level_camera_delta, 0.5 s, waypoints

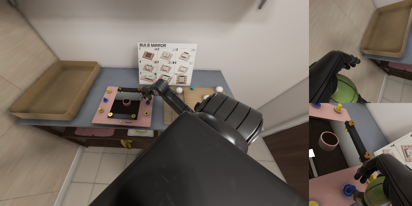R -47 550 420, -1 100 3, -58 -2 81, 20, tips 14 29 124, 24 64 125, 6 65 125, -10 40 66, -21 39 59. L -488 170 41, 0 100 0, 70 0 -72, 96, tips 15 12 123, 21 -106 124, 4 -106 125, -13 -107 122, -28 -104 102. Base. Head -44 55. Camera 620, 0 82 57, 100 0 0

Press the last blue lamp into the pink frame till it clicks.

R494517511497500500501t500500500i500499500m500500500r500500499l500500500 L500500499500500500500 B500500500 E501500
